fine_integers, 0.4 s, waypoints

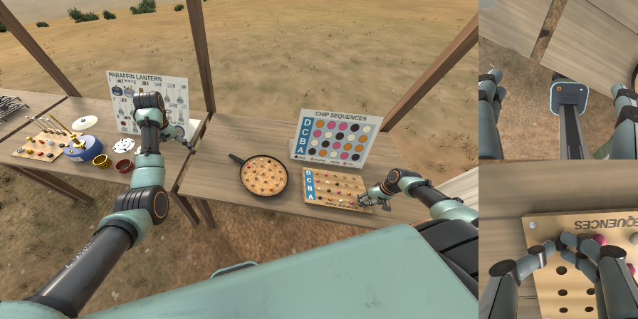R 280 -687 43, 0 0 -100, 41 91 0, 5, tips 0 -11 145, 12 11 146, -12 10 146. L 628 150 267, 0 0 -100, 0 -100 0, 126, tips 0 75 145, 12 -74 147, -12 -74 147. Base. Camera 127 -20 793, 59 -14 -79, -23 -97 0
27955,-68696,4271,-6548,-30725,-73,484,0,-1146,14491,1151,1100,14634,-1152,997,14628,62822,15029,26702,-31401,-14,35,12610,0,7514,14545,1151,-7408,14653,-1152,-7408,14653,0,0,0

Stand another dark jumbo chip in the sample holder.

27923,-68661,3900,-6541,-30738,-31,0,0,-315,14172,1152,302,14333,-1152,549,14483,62814,15028,26709,-31400,-15,38,12610,0,7516,14543,1152,-7410,14652,-1152,-7410,14652,16,10,5
